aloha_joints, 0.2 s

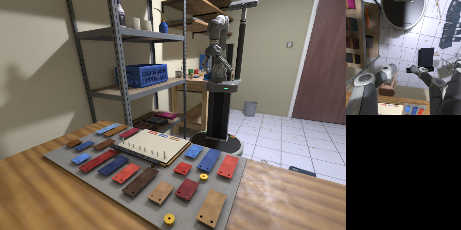R joints 5 -2 9 110 -25 86 -112, 469 25 281, 0 0 -100, 0 100 0, 35, tips 0 -30 176, 30 125 157, 0 28 178, -30 125 157. Torso joints 663. Base. Camera 1678 285 408, -84 -41 -35, -42 91 -3
[0.093, -0.043, 0.150, 1.916, -0.431, 1.504, -1.954, 0.23, 0.000, -0.030, 0.176, 0.030, 0.125, 0.157, 0.000, 0.028, 0.178, -0.030, 0.125, 0.157, 0.663, 0.000, 0.000, 0.000]

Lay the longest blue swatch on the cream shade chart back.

[0.093, -0.039, 0.150, 1.913, -0.432, 1.507, -1.955, 0.23, 0.000, -0.030, 0.176, 0.030, 0.125, 0.157, 0.000, 0.028, 0.178, -0.030, 0.125, 0.157, 0.663, 0.044, 0.000, -0.010]
